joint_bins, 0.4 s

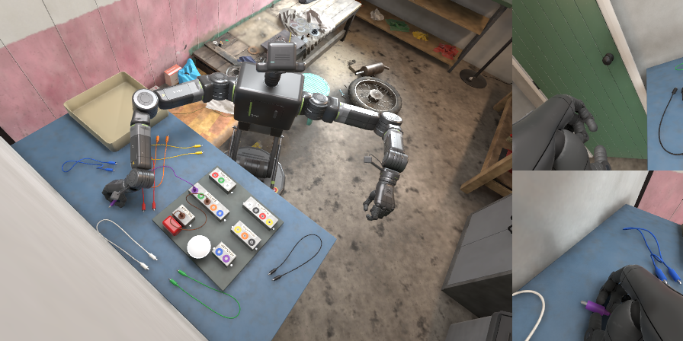R joints 109 52 -115 73 59 -87 143, 604 -528 -4, 37 -14 -92, -35 -94 0, 5, tips 18 33 106, 19 61 108, 6 44 74, -10 41 66, -22 39 60. L joints 106 87 -77 103 89 -50 19, 538 434 190, 36 -21 -91, -93 0 -37, 11, tips 17 -29 106, 18 -65 108, 6 -43 74, -10 -40 66, -22 -39 60. Torso joints 183. Base. Camera 1012 -33 1103, -53 4 -85, -14 98 13

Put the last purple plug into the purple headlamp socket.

129 128 128 129 128 127 128 2 128 128 128 128 124 128 128 128 128 128 128 128 128 128 128 128 128 128 128 128 128 128 28 128 128 128 128 128 128 128 128 128 128 128 128 128 128 128 128 128 128 128
